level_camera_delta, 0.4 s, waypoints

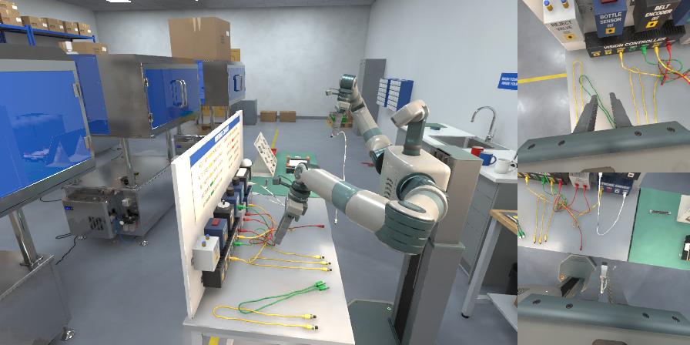R 404 325 1468, -15 99 2, 13 0 99, 15. L 70 565 852, -34 94 4, 12 0 99, 30. Base. Camera 1623, 0 35 94, 100 0 0

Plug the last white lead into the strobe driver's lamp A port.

R500487496501500503485 L500500500 B500500500
